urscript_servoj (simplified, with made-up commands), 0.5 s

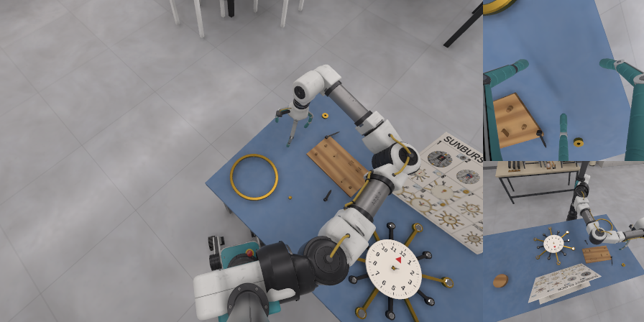R joints 90 62 -77 89 -94 97 -128, 566 -341 867, -1 -1 -100, 90 -43 -1, 137, tips 0 -74 200, 66 38 200, -64 37 199. Torso joints 257. Base. Camera 138 -21 1755, 35 -8 -93, -22 -98 0
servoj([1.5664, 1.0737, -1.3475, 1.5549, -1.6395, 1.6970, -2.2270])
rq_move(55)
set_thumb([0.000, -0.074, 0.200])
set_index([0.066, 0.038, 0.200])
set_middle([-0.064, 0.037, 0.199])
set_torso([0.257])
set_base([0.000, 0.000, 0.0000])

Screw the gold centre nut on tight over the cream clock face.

servoj([1.5696, 1.1142, -1.3299, 1.3037, -1.6708, 1.6838, -2.3571])
rq_move(118)
set_thumb([0.000, -0.053, 0.200])
set_index([0.047, 0.027, 0.200])
set_middle([-0.043, 0.025, 0.199])
set_base([0.000, 0.000, 0.0001])
